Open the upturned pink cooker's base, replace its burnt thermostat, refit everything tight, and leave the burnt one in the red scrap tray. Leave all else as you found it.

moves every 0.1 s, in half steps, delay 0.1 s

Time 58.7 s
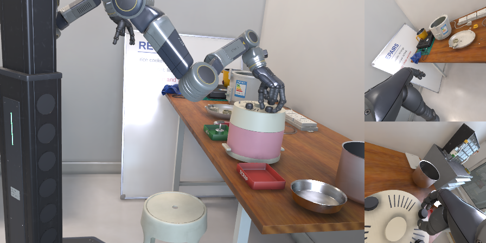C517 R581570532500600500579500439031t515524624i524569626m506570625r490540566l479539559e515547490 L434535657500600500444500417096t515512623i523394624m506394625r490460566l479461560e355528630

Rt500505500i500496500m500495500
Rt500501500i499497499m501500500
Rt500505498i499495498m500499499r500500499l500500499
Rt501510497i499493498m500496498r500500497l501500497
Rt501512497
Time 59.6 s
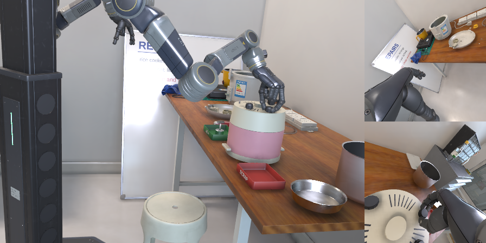C517 R581571532500600500582500443019t515530624i524564626m506564625r490540562l479540556e514547489 L434535657500600500444500417096t515512623i523394624m506394625r490460566l479461560e355528630

R495498497502404500500e457508434
R497500496500394500500t502514495i498491497m500494497r500501497l500501498
R497500496500392500500t501516495i497490497m500493497l500501498
R498498498502392500500t501517495e486476448
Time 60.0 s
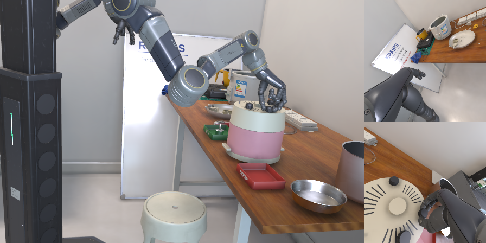C517 R581571532500600499600500505018t516530624i525563626m506564625r490540559l479540553e506549476 L434535656500600500444500417096t515512623i523394624m506394625r490460566l479461560e355528630

R498498498502394500500r499501499l500501499
R497498496502396500500l500501499
R499500496500396502500r500501499
R500500498500394502500
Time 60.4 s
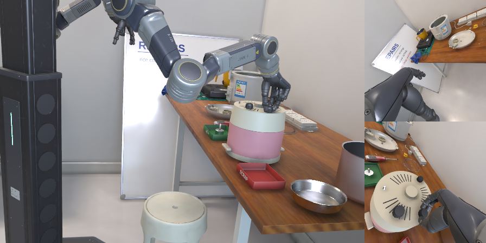C517 R581570532500600499566500575018t516531624i524564626m506564625r490541557l478542551e506543467 L434535656500600500444500417096t515512623i523394624m506394625r490460566l479461560e355528630

R500500498502390500500
R500500498502390500500t500516495r500501499
R500500498500390500500
R500498498500402500500e572434572
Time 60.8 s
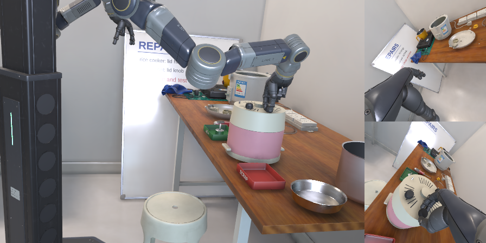C517 R581571532500600500502500600018t516531624i524564626m506564624r490542556l478542551e519532473 L434535657500600500444500417096t515512623i523394624m506394625r490460566l479461560e355528630

R500498498500424502500
R500498498500452500500
R498498498498478500500
hold
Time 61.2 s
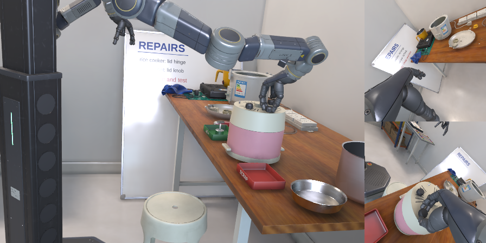C517 R581570532500600501439499579018t516531624i524564626m506564625r490543556l478542551e530521486 L434536657500600500444500417096t515512623i523394624m506394625r490460566l479461560e355528630

hold
R498498498500502500500t500515495
R498498498500504498500t500507498i499495499m500497499
R498498498500510498500t500499500i500501500m500501500
